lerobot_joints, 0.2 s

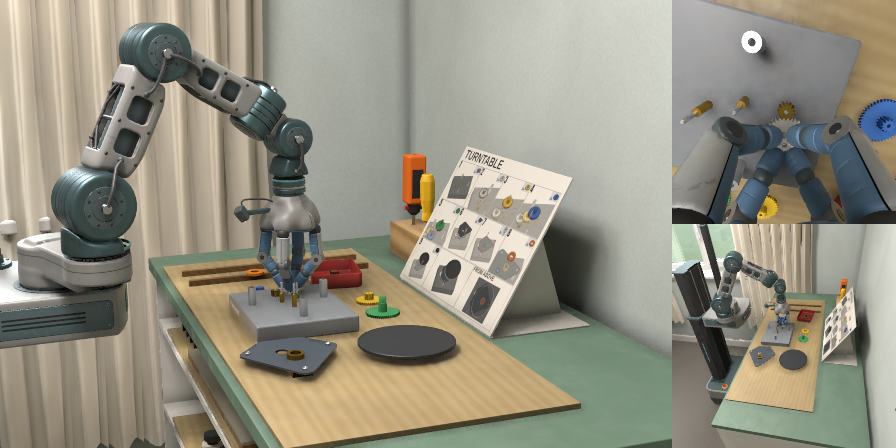R joints 71 -84 19 112 0 49 -45, 465 -77 68, 0 0 -100, 54 84 0, 9, tips 0 -15 157, 17 0 157, 0 13 157, -12 0 156. Torso joints 582. Base. Camera -41 -1891 578, 30 93 -21, 95 -32 -2
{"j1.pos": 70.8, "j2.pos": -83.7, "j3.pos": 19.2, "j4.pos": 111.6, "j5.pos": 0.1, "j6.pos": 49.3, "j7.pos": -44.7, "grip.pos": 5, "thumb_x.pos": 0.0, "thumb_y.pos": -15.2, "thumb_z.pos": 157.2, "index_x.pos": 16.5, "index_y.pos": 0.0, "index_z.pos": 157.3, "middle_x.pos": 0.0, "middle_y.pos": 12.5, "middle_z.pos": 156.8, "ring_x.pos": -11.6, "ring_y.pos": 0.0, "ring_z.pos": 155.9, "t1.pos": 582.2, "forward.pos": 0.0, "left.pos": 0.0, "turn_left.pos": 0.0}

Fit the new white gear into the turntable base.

{"j1.pos": 70.8, "j2.pos": -83.7, "j3.pos": 19.4, "j4.pos": 111.8, "j5.pos": 0.1, "j6.pos": 48.9, "j7.pos": -44.7, "grip.pos": 0, "thumb_x.pos": 0.0, "thumb_y.pos": -7.6, "thumb_z.pos": 153.5, "index_x.pos": 4.6, "index_y.pos": -2.0, "index_z.pos": 151.3, "middle_x.pos": 1.0, "middle_y.pos": 2.6, "middle_z.pos": 151.8, "ring_x.pos": -3.6, "ring_y.pos": -2.0, "ring_z.pos": 151.8, "t1.pos": 582.1, "forward.pos": 0.2, "left.pos": 0.0, "turn_left.pos": 0.0}
